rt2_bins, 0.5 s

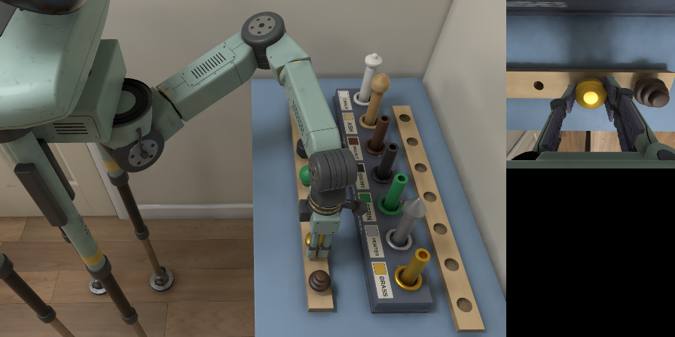R 620 -155 52, 0 0 -100, 0 -100 0, 43. Base. Camera 475 -631 901, 1 62 -78, 100 -1 0

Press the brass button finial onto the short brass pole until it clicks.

0 166 115 180 128 128 128 188 128 128 128
